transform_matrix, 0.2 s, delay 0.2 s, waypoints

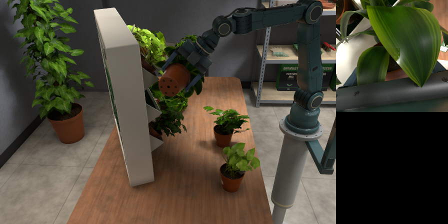R 521 197 482, 66 9 -74, -74 19 -64, 95. Camera 428 1042 878, 13 -84 -53, -99 -12 -5
matrix: -0.087 -0.743 0.663 0.521 -0.977 0.194 0.090 0.197 -0.195 -0.640 -0.743 0.482; gripper: 0.095

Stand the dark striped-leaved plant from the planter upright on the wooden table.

matrix: -0.092 -0.743 0.663 0.520 -0.978 0.193 0.081 0.196 -0.188 -0.641 -0.744 0.481; gripper: 0.087
